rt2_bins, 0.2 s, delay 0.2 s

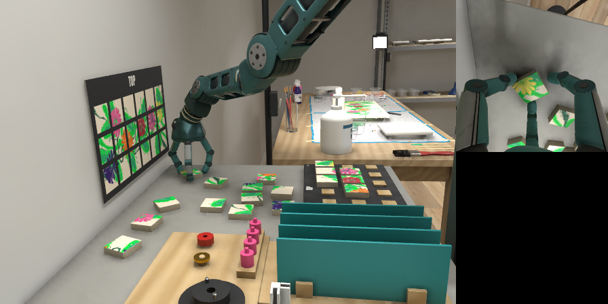R 525 -357 17, 0 0 -100, -94 33 0, 61, tips 0 -39 152, 33 19 152, -33 19 152. Base. Camera 208 659 366, 19 -94 -27, -98 -19 -5

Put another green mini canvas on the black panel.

0 128 128 128 128 128 128 166 128 130 128 126 127 128 129 127 128 128 128 128
